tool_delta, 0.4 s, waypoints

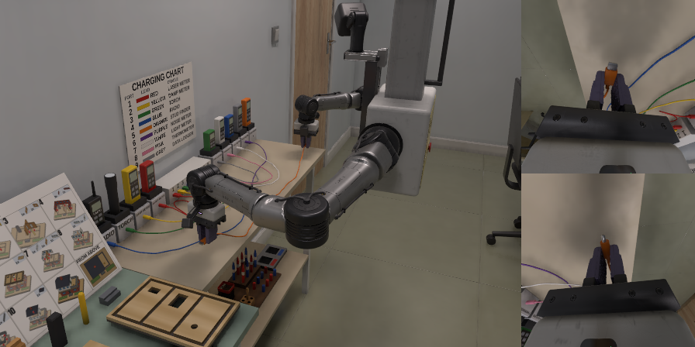R 191 709 1896, 3 100 8, 95 0 -32, 11. L -149 705 1150, 0 100 0, -84 0 55, 15. Base. Camera 768, 0 41 91, 100 0 0

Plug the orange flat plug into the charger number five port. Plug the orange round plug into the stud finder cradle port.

R530396489505501444489 L424619490500500555485 B500500500
